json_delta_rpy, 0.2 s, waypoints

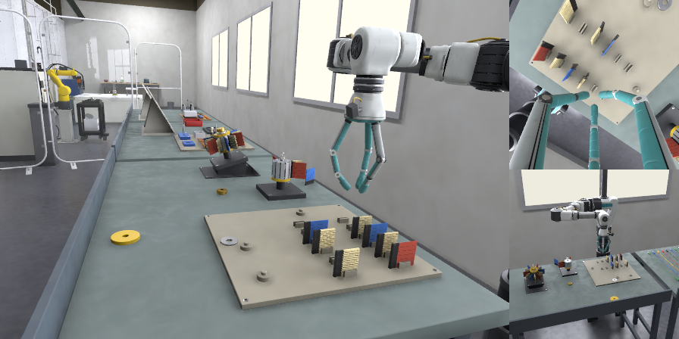R 432 -114 958, 0 0 -100, 23 -97 0, 22, tips 0 -17 199, 15 9 199, -15 9 199. Base. Camera 809 557 1179, -20 -95 -25, -98 20 4

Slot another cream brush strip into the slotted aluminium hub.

{"arm": {"position": {"x": -4.2, "y": 14.3, "z": -6.6}, "rotation": {"roll": 0.0, "pitch": 0.1, "yaw": -3.1}, "index": {"index_x": -0.8, "index_y": 0.6, "index_z": -0.1}, "middle": {"middle_x": -0.1, "middle_y": 0.0, "middle_z": -0.1}}, "base": {"forward": -0.2, "left": 0.2, "turn_left": 0.0}}
